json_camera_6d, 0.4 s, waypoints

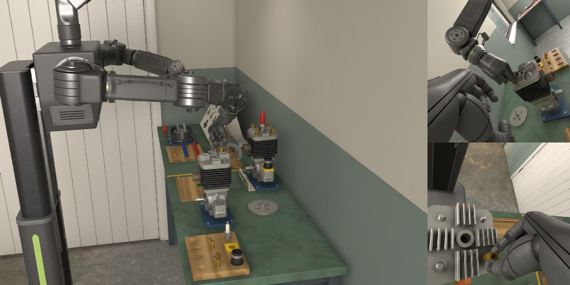R 24 16 1552, 21 96 20, -82 7 56, 4, tips 13 26 105, 13 48 107, 5 37 62, -8 34 55, -18 33 50. L -76 -114 1693, 18 98 7, -50 3 86, 18, tips 14 -18 90, 14 -60 91, 5 -36 62, -8 -34 55, -18 -32 50. Base. Camera 776, -2 -94 -34
{"right": {"position": [0.024, 0.016, 1.552], "rotation": [-0.527, 0.286, -0.801, -0.823, 0.065, 0.565], "gripper": 0.004, "thumb": [0.013, 0.026, 0.105], "index": [0.013, 0.048, 0.107], "middle": [0.005, 0.037, 0.062], "ring": [-0.008, 0.034, 0.055], "little": [-0.018, 0.033, 0.050]}, "left": {"position": [-0.076, -0.114, 1.693], "rotation": [-0.845, 0.197, -0.498, -0.502, 0.029, 0.864], "gripper": 0.018, "thumb": [0.014, -0.018, 0.090], "index": [0.014, -0.060, 0.091], "middle": [0.005, -0.036, 0.062], "ring": [-0.008, -0.034, 0.055], "little": [-0.018, -0.032, 0.050]}, "base": [0.000, 0.000, 0.000]}

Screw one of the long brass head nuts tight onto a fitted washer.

{"right": {"position": [0.026, 0.016, 1.553], "rotation": [-0.877, 0.172, -0.448, -0.462, -0.055, 0.885], "gripper": 0.000, "thumb": [0.015, 0.047, 0.097], "index": [0.017, 0.028, 0.098], "middle": [0.005, 0.037, 0.058], "ring": [-0.008, 0.034, 0.051], "little": [-0.017, 0.033, 0.047]}, "left": {"position": [-0.075, -0.114, 1.693], "rotation": [-0.844, 0.193, -0.500, -0.505, 0.029, 0.863], "gripper": 0.018, "thumb": [0.013, -0.018, 0.090], "index": [0.014, -0.059, 0.091], "middle": [0.005, -0.037, 0.062], "ring": [-0.008, -0.034, 0.055], "little": [-0.017, -0.033, 0.050]}, "base": [0.001, 0.000, 0.000]}
